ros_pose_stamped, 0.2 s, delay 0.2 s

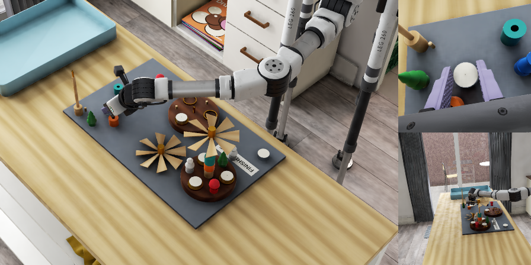R 703 -563 36, -23 -63 -74, -94 35 0, 34. Base. Camera 1879 129 1400, -64 -22 -74, -36 93 3
pose: {position: {x: 0.7032, y: -0.5630, z: 0.0365}, orientation: {x: 0.532, y: -0.766, z: 0.206, w: 0.294}}
gripper: {position: 0.0339}
base: {forward: 0.0000, left: 0.0000, turn_left: 0.000}

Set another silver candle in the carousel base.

pose: {position: {x: 0.6892, y: -0.5368, z: 0.0920}, orientation: {x: 0.579, y: -0.732, z: 0.224, w: 0.280}}
gripper: {position: 0.0305}
